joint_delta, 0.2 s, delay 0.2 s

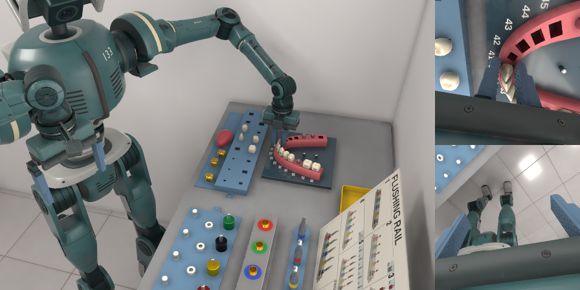R joints 126 54 -100 118 -62 98 -116, 358 -213 370, 0 0 -100, 0 -100 0, 110. L joints 55 83 -80 95 84 -66 -60, 370 496 54, 0 0 -100, 95 30 0, 21. Torso joints 501. Base. Camera 982 -467 923, -54 58 -62, 74 67 -3

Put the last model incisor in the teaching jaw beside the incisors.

R500500500501500500500500 L518561525579513459527506
